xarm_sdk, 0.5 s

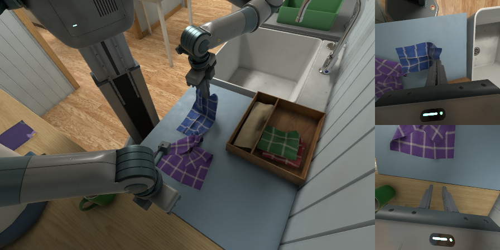R 617 -109 100, 0 0 -100, 92 39 0, 30. L 350 243 115, -6 16 -98, -38 91 17, 2. Base. Camera 802 -78 669, -54 25 -81, 55 83 -11
right.set_servo_cartesian([616.7, -109.0, 100.1, -179.9, -0.3, 112.8])
right.set_gripper_position(200)
left.set_servo_cartesian([350.4, 243.4, 115.0, 170.0, 0.1, -157.4])
left.set_gripper_position(15)
base.move(0.0, 0.0, 0.0)

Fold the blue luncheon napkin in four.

right.set_servo_cartesian([616.7, -109.5, 99.9, -180.0, -0.3, 112.8])
left.set_servo_cartesian([376.0, 180.6, 107.4, 156.9, 0.1, -157.4])
left.set_gripper_position(7)
